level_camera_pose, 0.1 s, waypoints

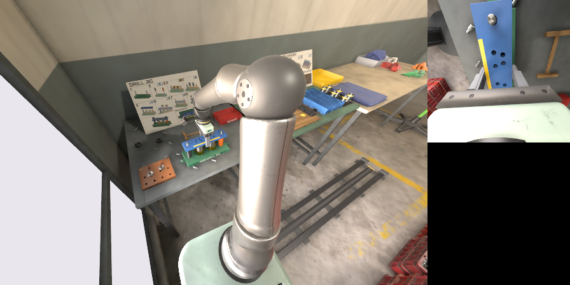R -44 506 503, 0 100 0, -46 0 89, 54. Base. Head -22 46. Camera 600, 0 72 69, 100 0 0
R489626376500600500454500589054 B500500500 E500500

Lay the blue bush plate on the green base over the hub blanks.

R489627375500600500454500589068
